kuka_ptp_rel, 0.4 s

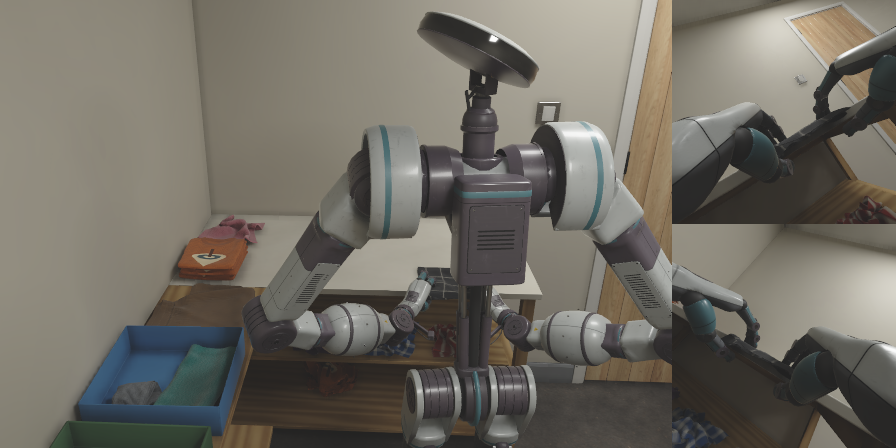R joints -2 41 -39 104 -107 -34 134, 504 -159 777, 79 23 -57, 54 16 82, 38, tips 25 47 154, 30 105 155, 5 106 155. L joints 21 35 -67 98 -94 -39 124, 535 -27 777, 73 -39 -56, -50 25 -83, 38, tips 25 -47 154, 30 -106 155, 6 -106 155. Torso joints 561. Base. Camera -1195 363 1815, 91 -5 -41, -6 -100 0

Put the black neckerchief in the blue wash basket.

R: PTP_REL {A1 -0.08, A2 0.15, A3 0.54, A4 0.71, A5 0.84, A6 0.59, A7 -0.77}
R: GRIP(35.3)
L: PTP_REL {A1 -0.26, A2 0.30, A3 0.29, A4 0.99, A5 0.74, A6 0.18, A7 -1.01}
L: GRIP(35.3)
